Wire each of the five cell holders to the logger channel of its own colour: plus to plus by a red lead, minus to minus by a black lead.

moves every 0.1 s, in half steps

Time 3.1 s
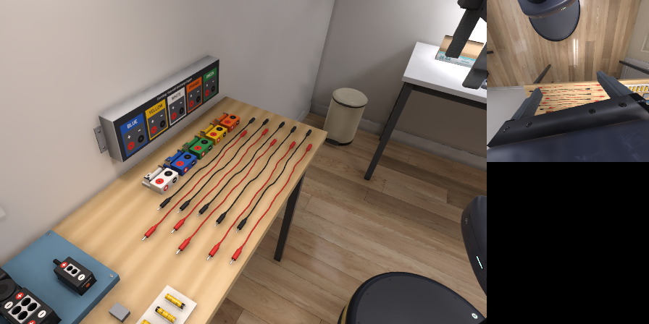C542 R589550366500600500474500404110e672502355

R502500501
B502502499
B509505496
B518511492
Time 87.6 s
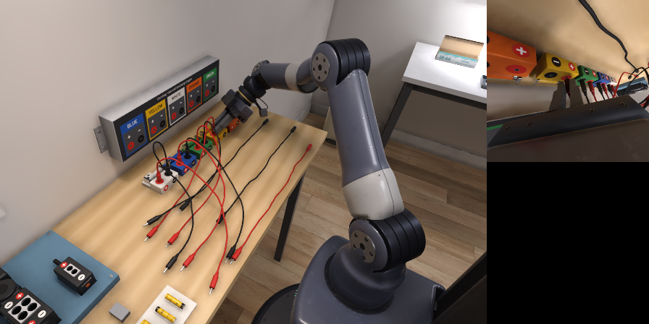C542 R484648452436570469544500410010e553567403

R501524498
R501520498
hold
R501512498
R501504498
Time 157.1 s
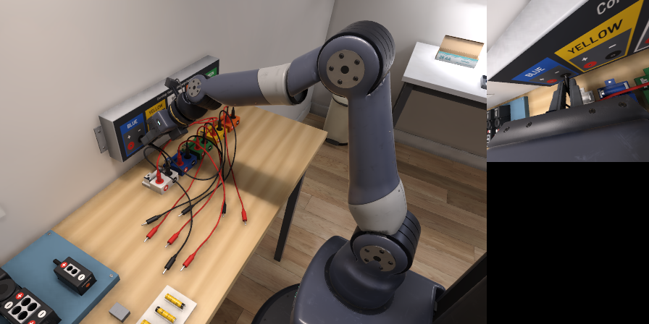C542 R443631411431572509546534582010e546548366

R478494515
R478494515
R479494513
R488494509
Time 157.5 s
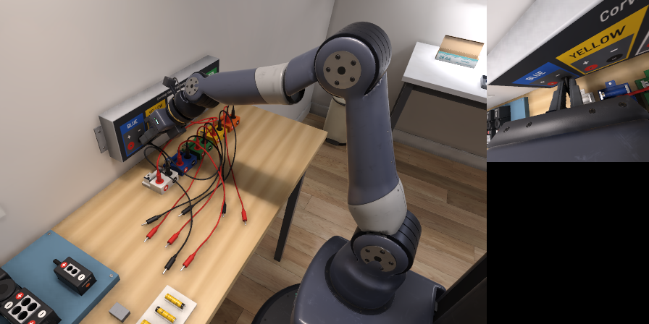C542 R442631412431572508546534582010e545549367

R498494503
R498494503503502506500
hold
R498494503
hold
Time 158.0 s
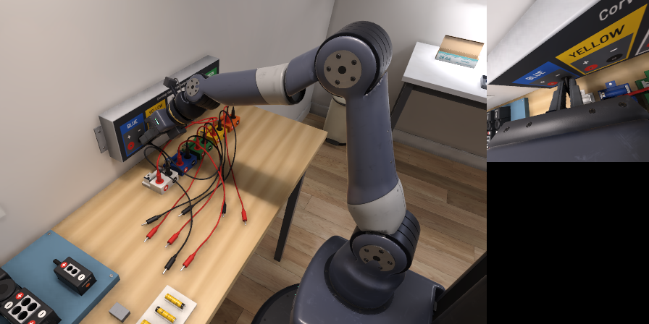C542 R442631412431571509546534582010e545549367

R502498501500500500500
hold
hold
hold
R502500501500500500510
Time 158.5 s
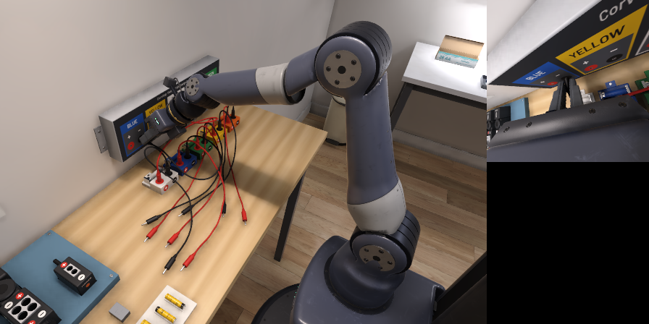C542 R442631412431572508546534582010e545549367

R502500501500500500507
hold
hold
R501496498
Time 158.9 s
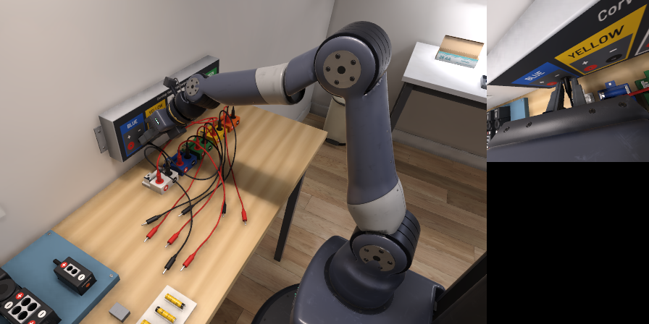C542 R442631412431572508546534582017e545549367

R503484504503502504500
R504468509
R512460511503492504500
R518458508503480504513
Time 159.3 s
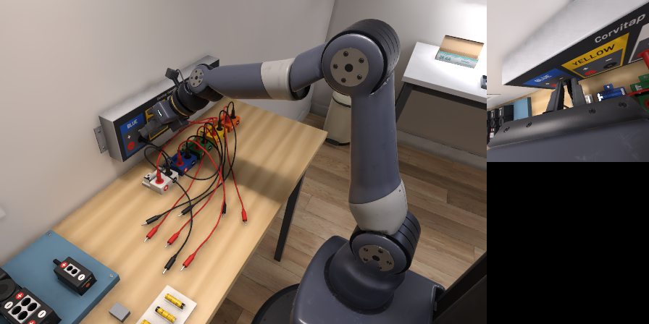C542 R444625414429570507542534584017e548548366

R531464499505472503500
R542476487507466504500
R547490478505464503500
R549496475505462503500
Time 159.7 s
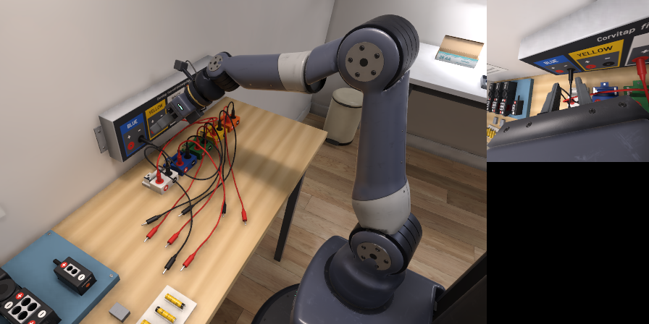C542 R452620411427568492518531593030e554546366

R548504472507462504500
R548508472508462502500
R546510471506462501500
R546512471505462503500
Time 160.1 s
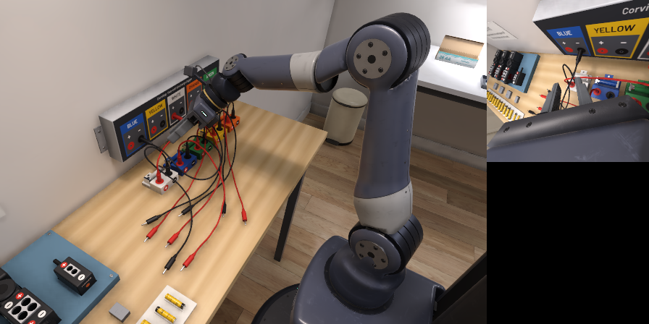C542 R463622404430567474489526596030e557545366

R545510473505462503500
R546510471507462504500
R546512471507462504500
R544510470506462501500
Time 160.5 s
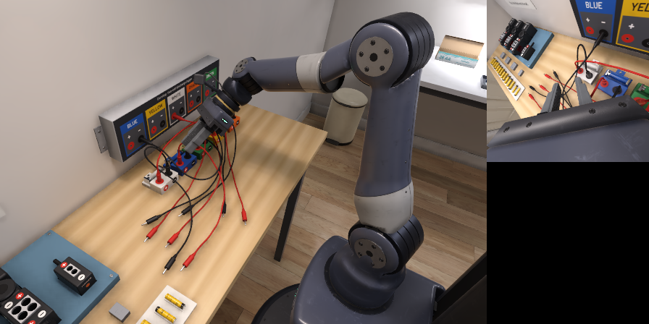C542 R473625398438567459462520590030e559544367

R546510471506462501500
R545510473505462503500
R546510471505462503500
R544512470507464504500
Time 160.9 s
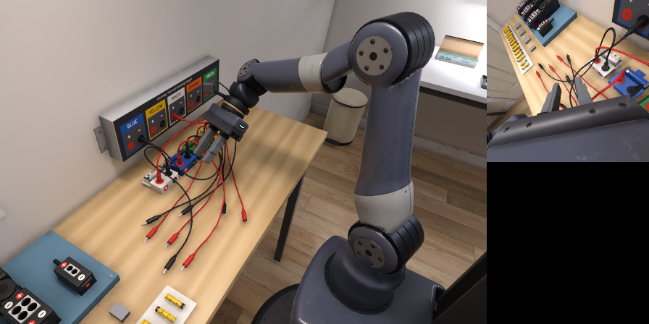C542 R482627392450568446437515577030e559545368

R544510470507462504500
R546510471506462501500
R545510473506462501500
R545510473507462504500
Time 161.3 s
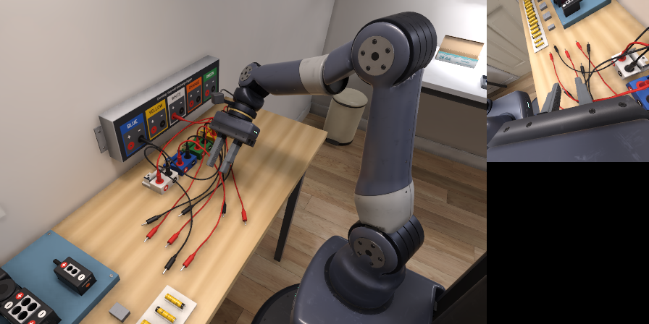C542 R492629385465570437418509556030e560544368

R546510471507462504500
R546512471506462501500
R545516473506462501500
R542518473505464503500
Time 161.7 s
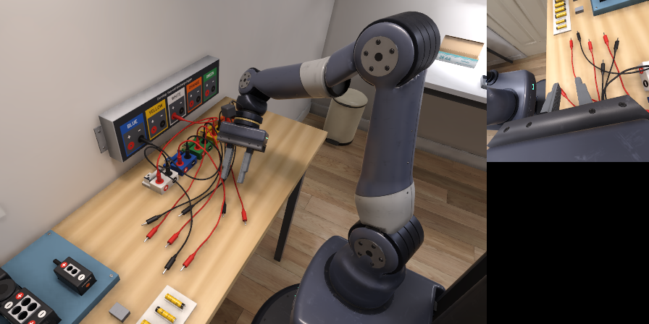C542 R502633379482572433405505531030e560544366

R540524474507462504500
R536532477507462504500
R529538482505462503500
R524544486506464501500
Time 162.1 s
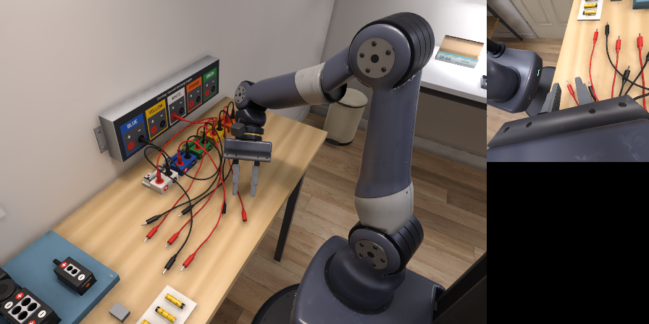C542 R509640375499575434400501503030e558544366

R514544492506468501500
R506536497505474503500
R503530499503484502500
R503526499502492501500
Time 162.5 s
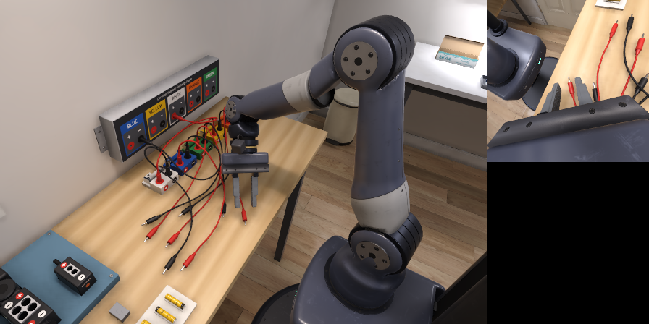C542 R510648374509577437401500486030e553546368

R502518501
R500510500
R500506500
hold
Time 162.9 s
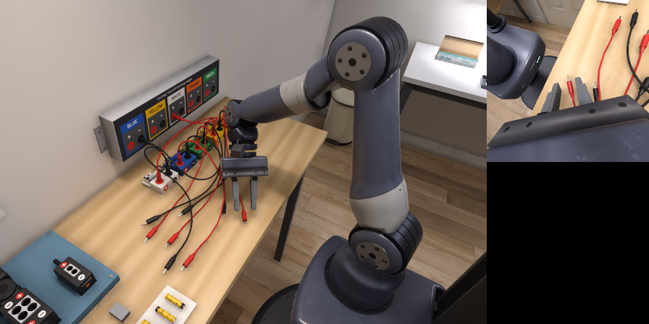C542 R510651374509577437401500485030e551547370

hold
hold
R502510501502502501487
R500520500504504500500
R500522500
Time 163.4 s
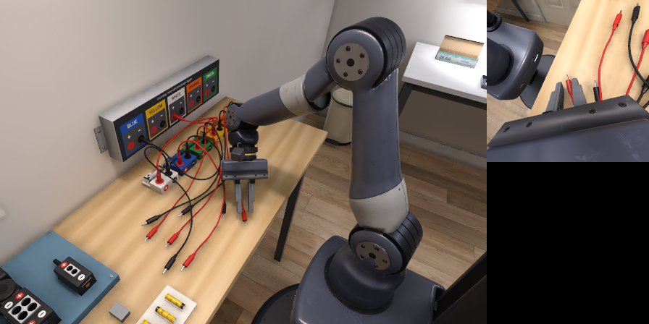C542 R510654374508579439401500487017e551548370

R500520500
R502516501
R503512499
R500506500
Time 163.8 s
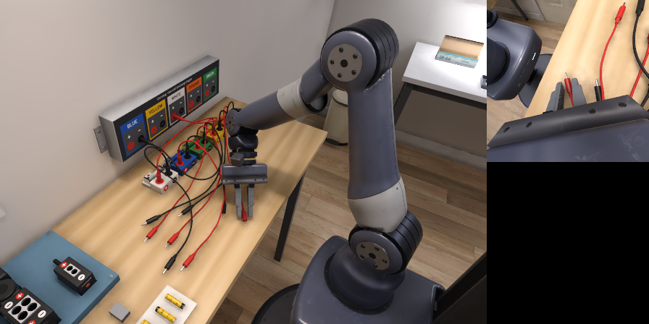C542 R510657374508579439401500487017e549549372

R500502500
hold
R502500501500500500483
hold
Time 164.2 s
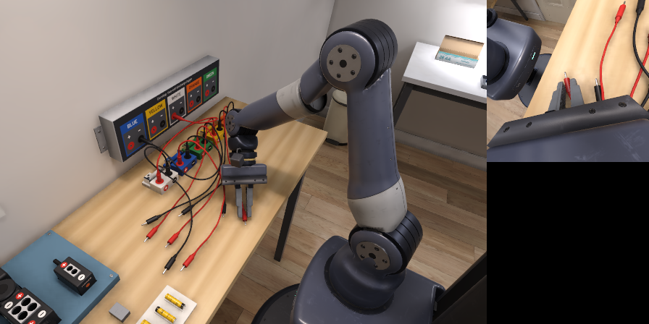C542 R510657374508579439401500487011e549549372

hold
hold
R501498498
R501486498502504501500
R500472500500508500500
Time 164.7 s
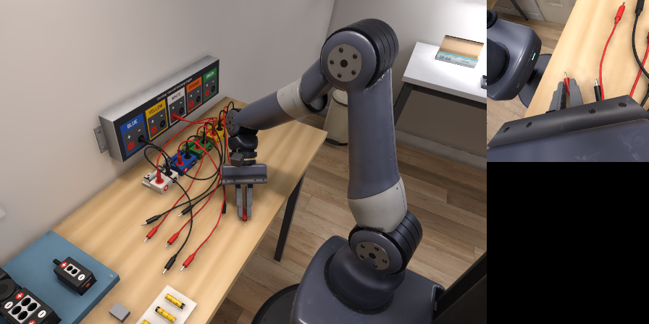C542 R510656374507579439401500488010e550548371

R502460501500516500500
R502452501500524500500
R500442504499530502500
R496436511499534502500
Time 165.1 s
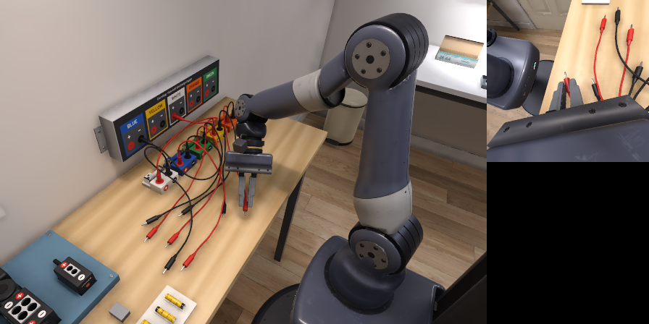C542 R510646374497579439400500505010e558544366

R493438524500536500500
R489444533500538500500
R484454544500538500500
R483464550500536500500
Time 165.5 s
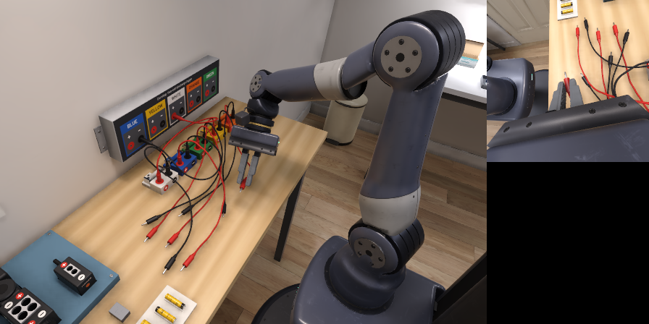C542 R508634381480579442406500533010e566542361

R479472557500536500500
R477478561500538500500
R477484561500536500500
R477484561500536500500
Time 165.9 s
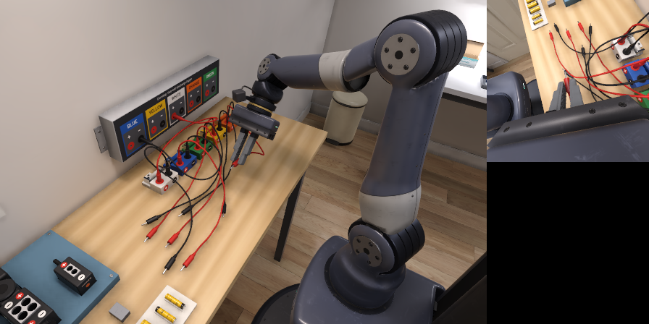C542 R503628394465579450419500558010e566542363

R479486562502536501500
R479486562502536501500
R477486561500536500500
R477484561500538500500
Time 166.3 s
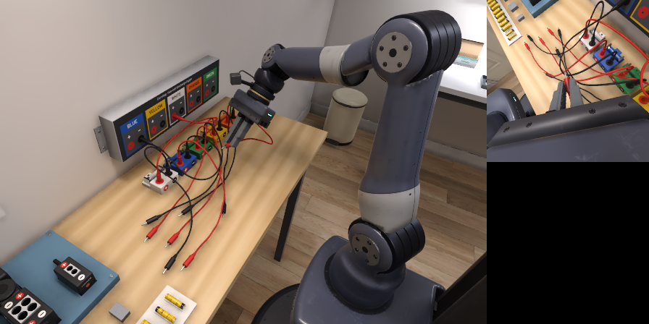C542 R498625408452579461438501578010e566543366

R477484561502538501500
R480486560502536501500
R477486561500536500500
R477484561502536501500
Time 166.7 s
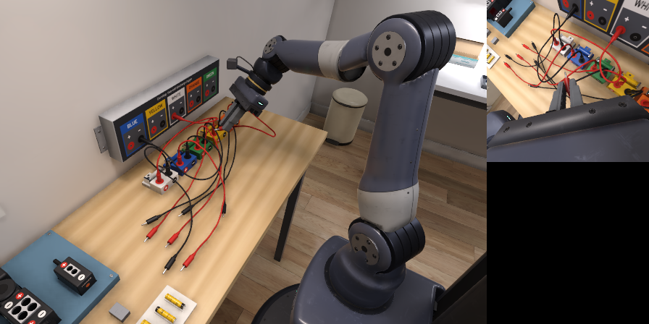C542 R493622422444579476462501593010e566543369

R477484561502536501500
R479484562501538503500
R479484562500538500500
R477484561500536500500
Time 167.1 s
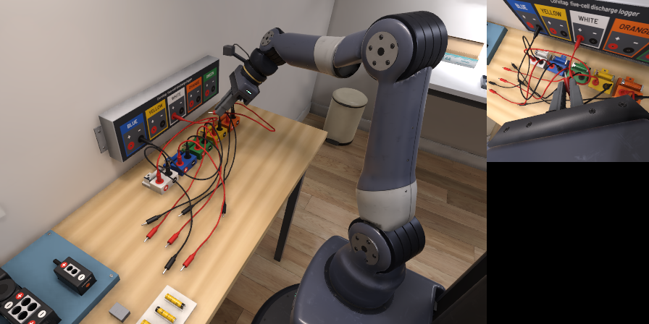C542 R488619436439579493490500599010e564544371

R477488561502536501500
R477494561502536501500
R476502560502536501500
R476514555502536501500
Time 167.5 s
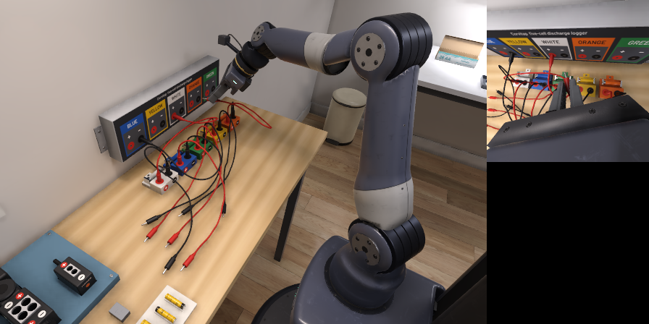C542 R482618449439579510517500599010e561546375

R480534539500536500500
R482548524500536500500
R483548514502532501500
R483540509502526501500
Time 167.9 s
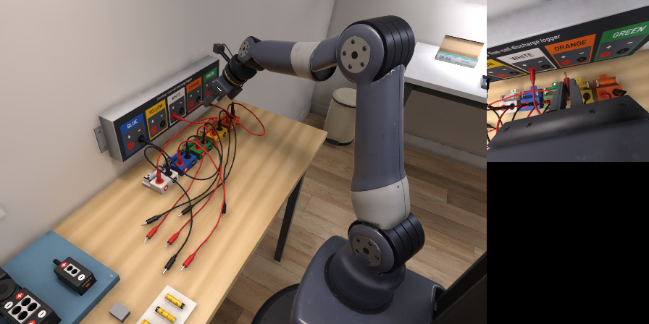C542 R478627456444579526542500591010e556549377

R484524507500514500500
R484514507
R489506508
R493500505
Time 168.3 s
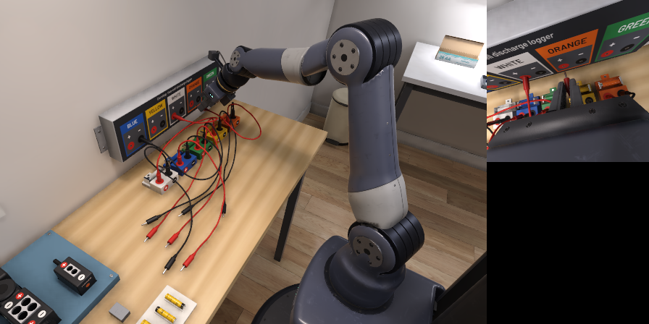C542 R474631458446579529548500588010e553550379

hold
R500498500
hold
R500498500500502500500
hold
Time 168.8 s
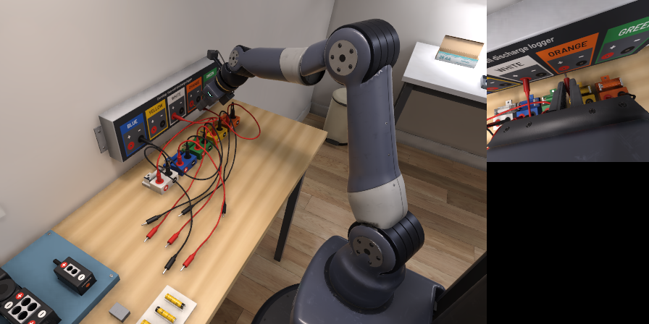C542 R474631458446579530548500588010e553551380

hold
R497500501
R494502503
R491502504
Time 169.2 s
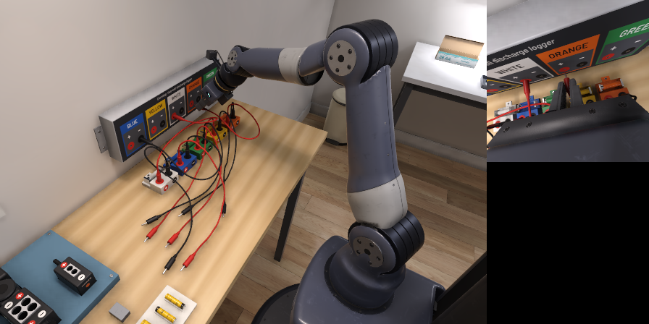C542 R473631459446579530549500587010e552551380

R490500506
R490498506
R489498508
R490500506
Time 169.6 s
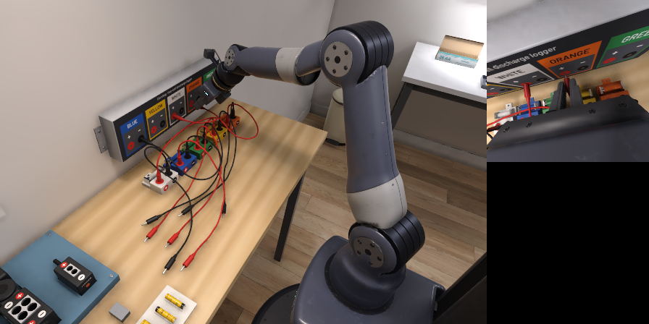C542 R471631460447579530548500587010e551552381

hold
hold
R493504505501500503500
R486504508
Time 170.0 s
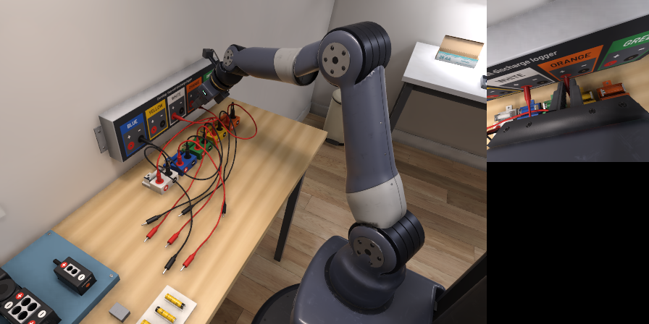C542 R470631460446578530548500588010e550553382

R482504511
R479504513
R481504510
hold
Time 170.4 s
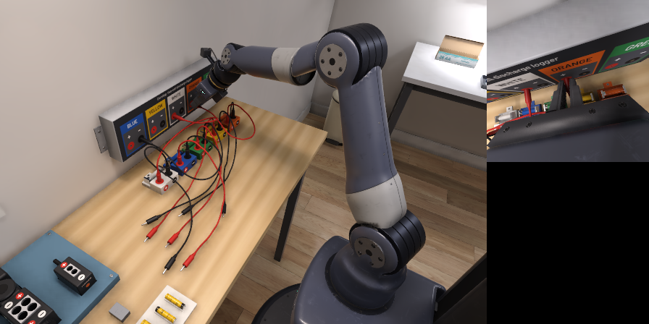C542 R469631461447579529549500587010e549554383

R490506506
R496506503
R499506502
hold
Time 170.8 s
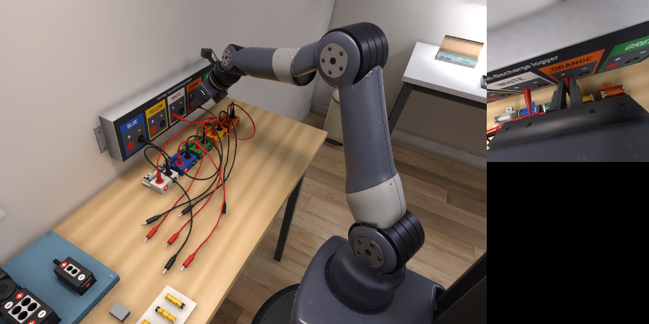C542 R469631461446578530549500587010e550553382

hold
R500500500
hold
hold
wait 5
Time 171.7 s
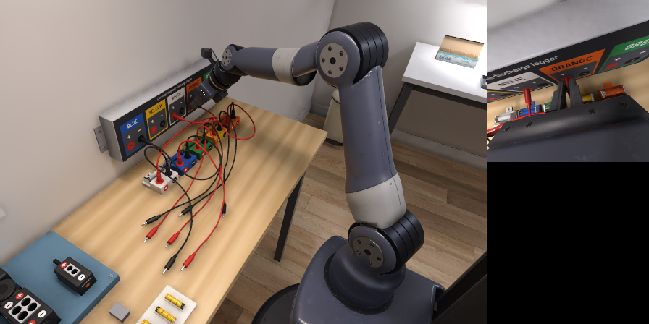C542 R469631461446578530549500587010e550553382

R501498498500500500510
R501498498500500500507
hold
hold
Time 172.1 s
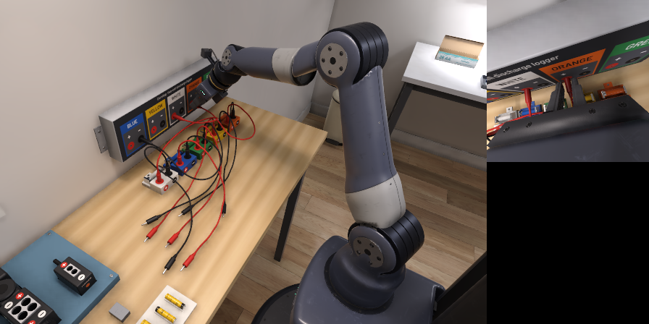C542 R469631461446578530549500587017e550553382

R502496501
R499486502
R499472497500498500513
R501456478500490500500
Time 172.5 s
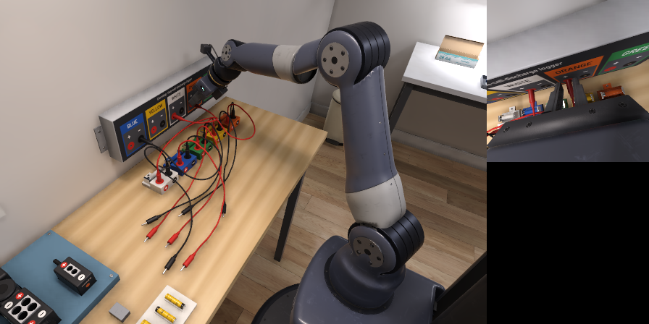C542 R468627460445578529547500588025e550552381

R505450455500480500500
R508464424500470500500
R511488403500466500500
R511502394500464500500
